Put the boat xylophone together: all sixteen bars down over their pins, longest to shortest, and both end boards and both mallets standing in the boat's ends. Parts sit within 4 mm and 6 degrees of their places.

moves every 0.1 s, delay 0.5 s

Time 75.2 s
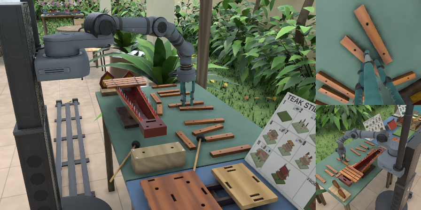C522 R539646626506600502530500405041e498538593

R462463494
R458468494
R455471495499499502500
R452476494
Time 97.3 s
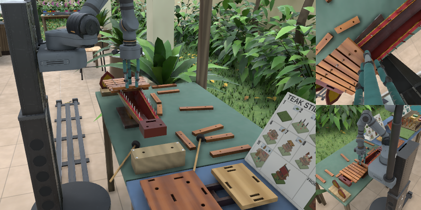C522 R465614597499600500532500405041e456482585

Re496501499
hold
hold
R500500501500500500510
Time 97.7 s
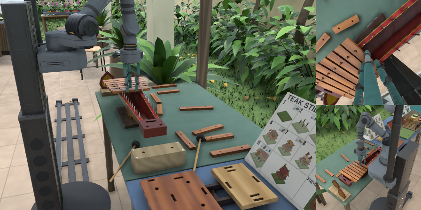C522 R465617597499600500532500405041e458486586

R500500500500500500508
R500500500
hold
R500499500
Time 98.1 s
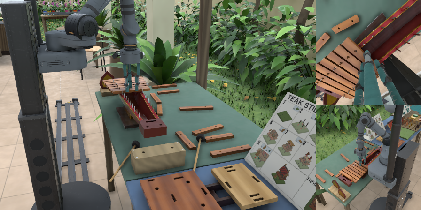C522 R465617597499600500532500405041e457486586

R501494500
R503488500500500500507
R515485502500501500500
R530486505500502500500
R544492507499503500500
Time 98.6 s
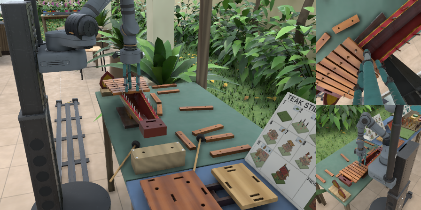C522 R465617597499600500532500405049e457486586

R551498507499503500500
R554502508500503499500
R554504508500504499500
R553507508500504499500
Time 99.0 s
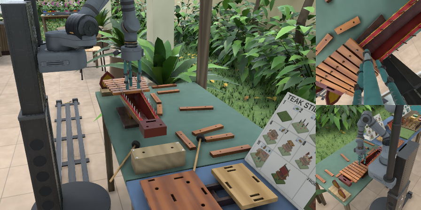C522 R470612597499600500531500405055e458482582

R553510508500503498500
R552514508500503498500
R551517507500504499500
R549521507500504499500
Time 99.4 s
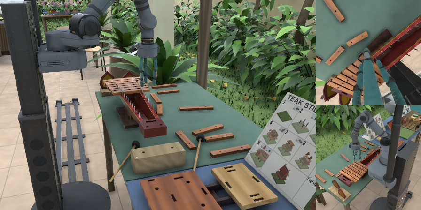C522 R494611602498600500526500403056e470488583

R548525507500503498500
R548527508500503498500
R547527508500504498500
R543526507500504498500
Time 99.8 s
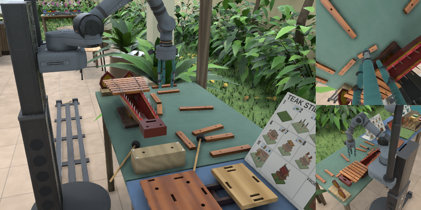C522 R514616605499600500521500402056e484499586

R538523506500503498500
R528516505
R518510503500501498500
R509505502
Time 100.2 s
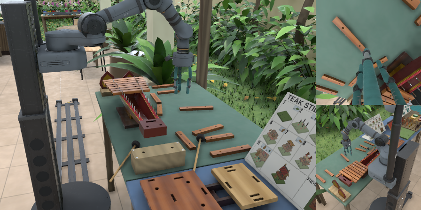C522 R535626609498600500516500401056e496517590

hold
hold
hold
R500507500
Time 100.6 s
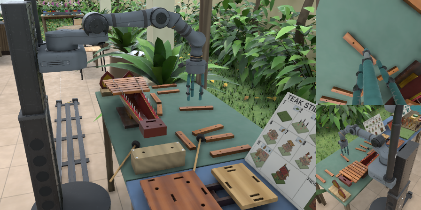C522 R549635611499600500512500401056e500534593

R499514500
R498522500
R498527500
R498524499
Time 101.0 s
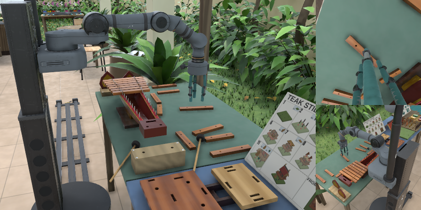C522 R550635611500600500512500401056e500535594

R500516500
R500507500
R500502500
hold
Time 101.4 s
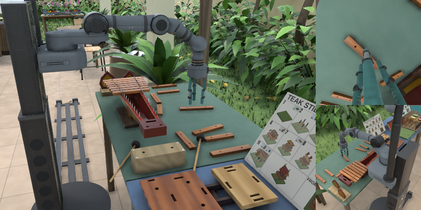C522 R549642611500600500512500401056e500542594

R500500500500500500474
hold
hold
hold
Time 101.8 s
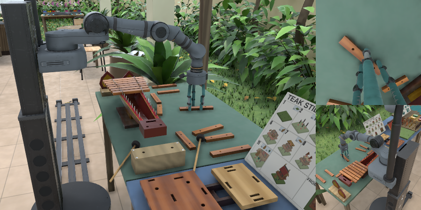C522 R549648611500600500512500401056e500546595

hold
hold
hold
hold
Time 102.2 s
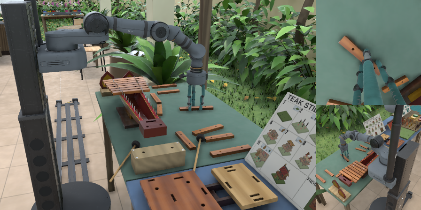C522 R549648611500600500512500401042e500546595

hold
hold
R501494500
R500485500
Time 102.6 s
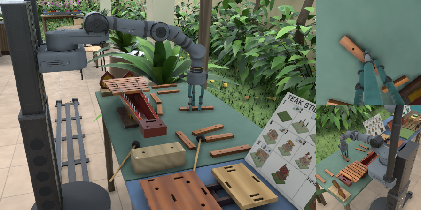C522 R549648611500600500512500401041e500546595

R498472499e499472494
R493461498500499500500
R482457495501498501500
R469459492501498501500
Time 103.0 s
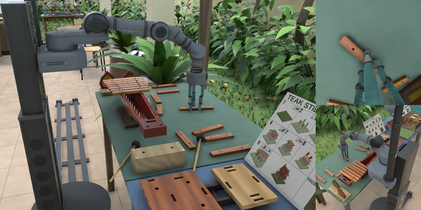C522 R549647611500600500512500401041e500545595

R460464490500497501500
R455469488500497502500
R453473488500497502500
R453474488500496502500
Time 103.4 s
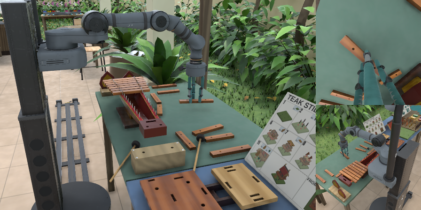C522 R546633610501600500513500401042e499527591

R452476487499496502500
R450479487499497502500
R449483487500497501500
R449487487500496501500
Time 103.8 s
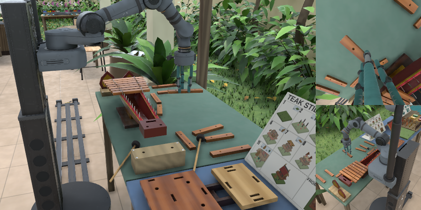C522 R525617604501600501519500402041e488504585

R447491486500496502500e469479488
R447494486500497502500e469483488
R447497486500497502500
R447499487500496502500
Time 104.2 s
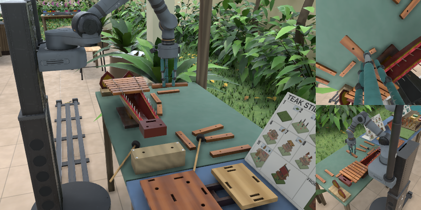C522 R507609599501600500523500403041e475489579

R451501488499497501500
R457503489499497501500e478497495
R472508493e488504498
R487511497
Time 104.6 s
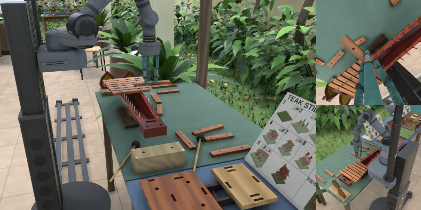C522 R484606592501600501528500404041e461481574

R497508500
R501503501
hold
hold
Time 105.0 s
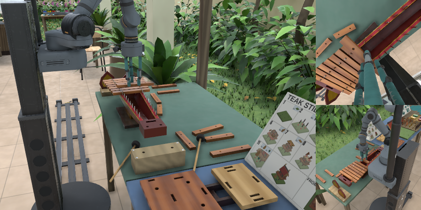C522 R466608587501600500532500405041e452478573

R500504500501500498500
R500509502e495508500
R499512501501500499500
R499512500
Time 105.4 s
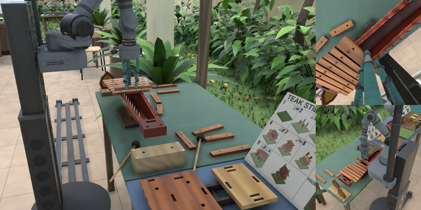C522 R465610587500600500532500405041e453480574

R500512500
R501510501
R500505500
hold
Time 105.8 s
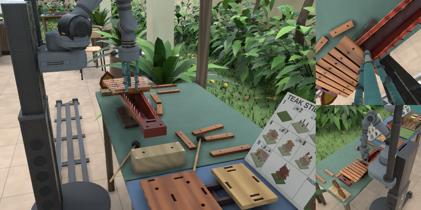C522 R465613587502600501532500405041e452483574

R500500500
hold
R500500500500500500510
R500500500500500500508
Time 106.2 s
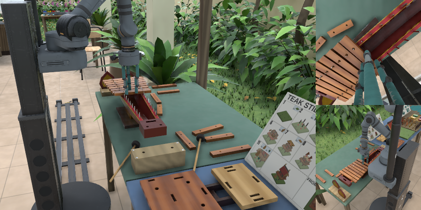C522 R465617587502600501532501405041e454486576

hold
hold
R500499500
R500494500
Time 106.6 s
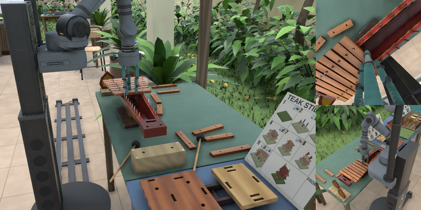C522 R465617587502600501532501405046e454486576

R503488499500500500507
R515483496
R529481494
R542486491499500500500
R550494489
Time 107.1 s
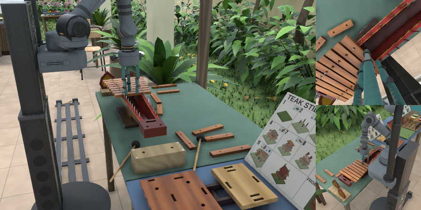C522 R465616588502600501532501405049e454485576

R553500488
R553504488e527516490
R553509488e529520492
R552514487499499499500e531525494
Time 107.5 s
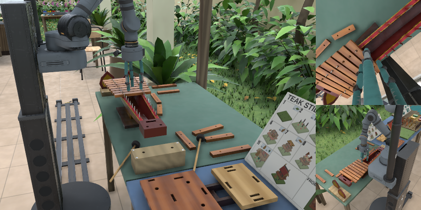C522 R474609586502600502532501405056e457481570

R550520489
R549523490
R548525490500500499500
R548526489
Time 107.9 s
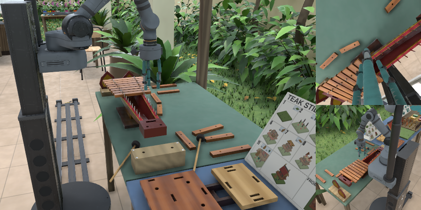C522 R499610581501600501532501405056e469488565

R548526489499500499500
R547526490
R544525491
R539522492
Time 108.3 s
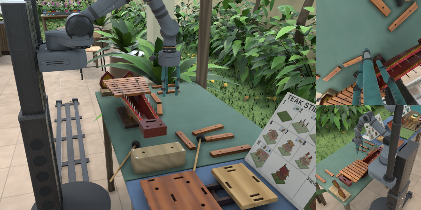C522 R518618577500600500533500406056e484501564

R528516494
R517510496
R508505499
R503501500
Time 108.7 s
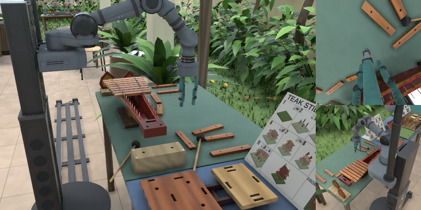C522 R539629573499600500533500406056e497519564

hold
hold
B500499500
B500493500
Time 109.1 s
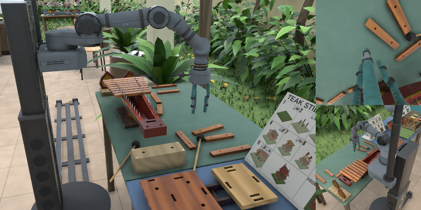C522 R549635571500600500533500406056e500528564

B500483500
B500472500
B500461500
R501501498500500501500 B500451500
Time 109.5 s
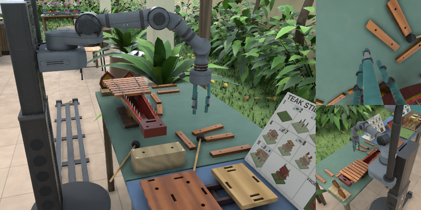C522 R549635571501600500533500406056e500528564

B500444500
B500439500
B500436500
B500435500
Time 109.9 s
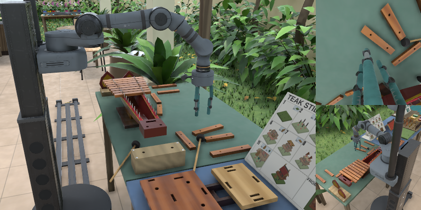C522 R553635561501600500533499406056e504528554

B500436500
B500440500
B500446500
B500454500
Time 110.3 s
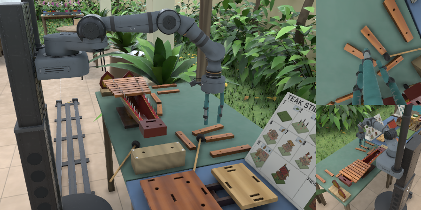C522 R563635532500600499533499406056e512529529

B500463500
B500474500
B500486500
hold
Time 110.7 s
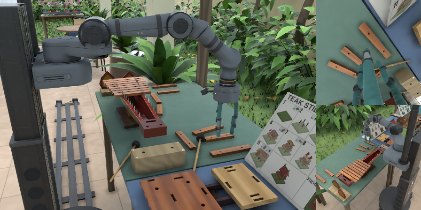C522 R570635510500600500533500406056e521529504

hold
hold
hold
hold
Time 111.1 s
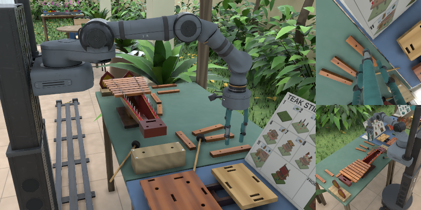C522 R574635498500600500533500406056e525529492

hold
hold
R500506501
R501514501
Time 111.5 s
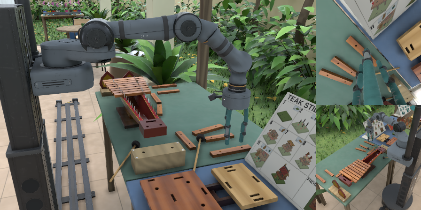C522 R574635500500600499534499406056e525529493

R502523501
R502527502
R501523501
R501516500
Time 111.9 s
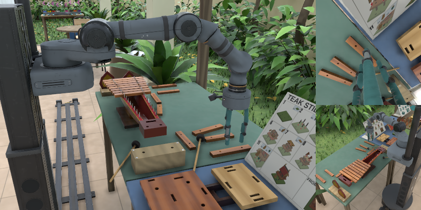C522 R574636499500600499534499406056e525529493

R501508499
hold
hold
R500500500501500500474
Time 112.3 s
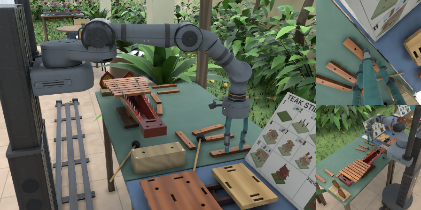C522 R574646500500600499534500406056e526539494

hold
R500500499500500500500
hold
hold
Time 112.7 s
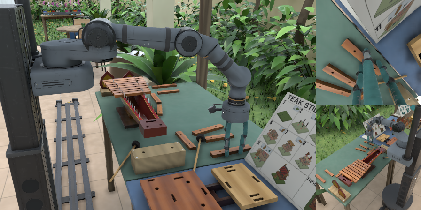C522 R574648500500600499534499406056e526541494

hold
hold
hold
hold
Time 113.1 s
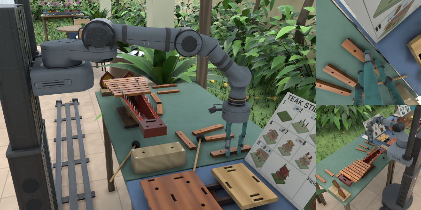C522 R574648500500600500534500406042e526541494

hold
R500494501
R500486501
R498473501
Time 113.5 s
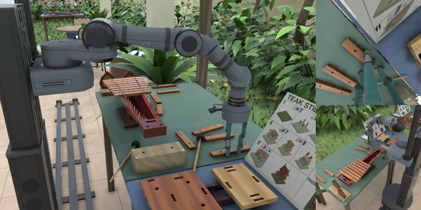C522 R574648500500600500534500406041e526541494

R494463504
R485460512
R474463520
R466471527
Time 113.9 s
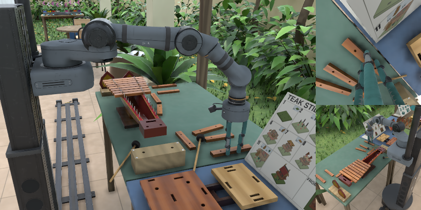C522 R574646500500600500534500406040e526538494

R462478530e479467514
R461481532
R461481531
R461481531
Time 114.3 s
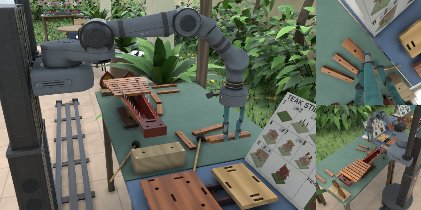C522 R568630505501600500534500406040e522519495

R461481532
R461482532
R461483532
R461484532500501501500
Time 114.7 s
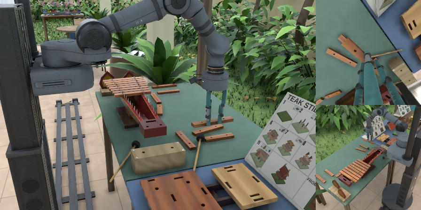C522 R551620517501600500534499406040e512505502

R460486533
R459489534
R459492533
R459495533e475494517
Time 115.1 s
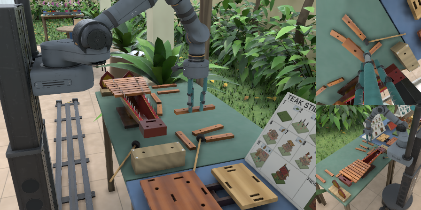C522 R532612532501600500533499406040e501494509

R459496533e476498518
R459498533e478497521
R459500534501500501500
R459500534
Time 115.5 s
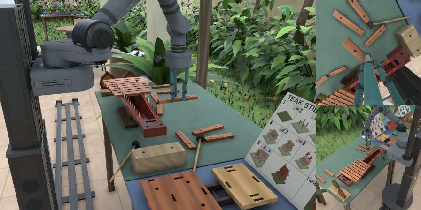C522 R516607545501600499533499405040e490488518

R459499534
R458500533
R459500533
R463501531
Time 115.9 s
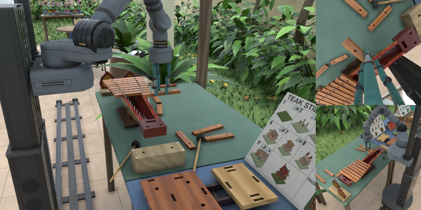C522 R496607560500600500532500405040e479487527

R468503526
R479507516
R491510507
R498507502
